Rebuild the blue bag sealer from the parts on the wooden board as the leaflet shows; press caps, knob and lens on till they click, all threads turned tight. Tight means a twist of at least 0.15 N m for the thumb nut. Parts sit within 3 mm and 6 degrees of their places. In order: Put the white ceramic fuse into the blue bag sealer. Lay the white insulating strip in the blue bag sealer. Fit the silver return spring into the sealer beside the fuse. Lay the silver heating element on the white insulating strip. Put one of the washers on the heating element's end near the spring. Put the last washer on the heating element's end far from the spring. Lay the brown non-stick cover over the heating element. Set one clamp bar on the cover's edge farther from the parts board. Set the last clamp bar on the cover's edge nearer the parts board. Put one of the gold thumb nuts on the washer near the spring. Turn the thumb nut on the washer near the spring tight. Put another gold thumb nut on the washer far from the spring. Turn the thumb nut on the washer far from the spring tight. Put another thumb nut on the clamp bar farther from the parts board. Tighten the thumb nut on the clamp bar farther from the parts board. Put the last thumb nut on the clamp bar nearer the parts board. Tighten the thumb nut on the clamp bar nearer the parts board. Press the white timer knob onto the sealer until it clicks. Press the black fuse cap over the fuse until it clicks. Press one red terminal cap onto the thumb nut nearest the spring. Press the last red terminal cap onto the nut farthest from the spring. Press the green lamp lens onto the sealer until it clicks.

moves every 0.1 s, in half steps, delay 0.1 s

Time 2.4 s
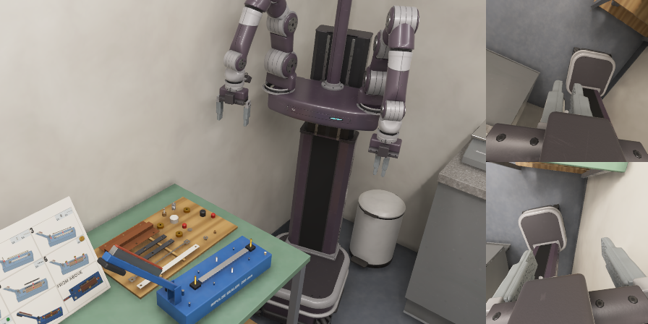C531 R499718675501600501408500538094e524603702 L622730612500600500407500537015e626610644

B502513464
B503516454
B504519445
B505521438
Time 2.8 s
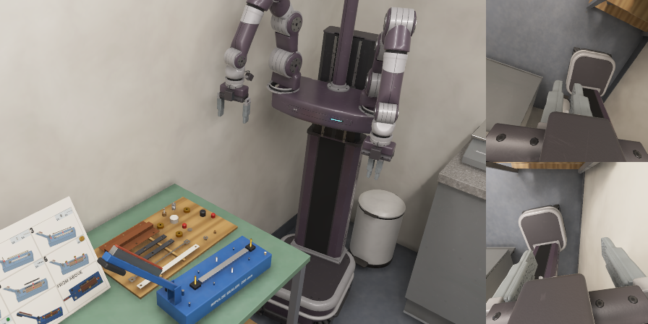C531 R499718683501600500413500549094e527603706 L615730606500600500412500547015e622610638

B505523432
B505525425
B506526422
B507528418
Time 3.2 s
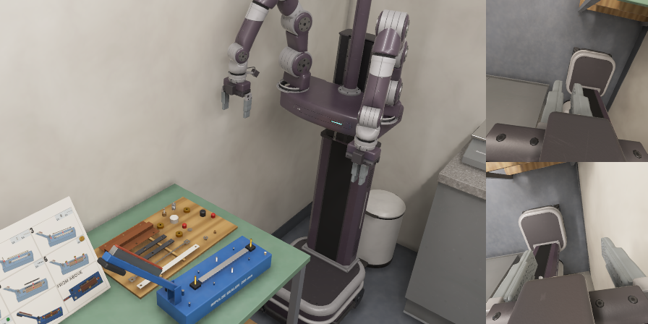C531 R502718696501600500424500565094e534603713 L600730598500600500423500564015e614610628

L502498501 B507528417
B506528416
B506527418
B506527421
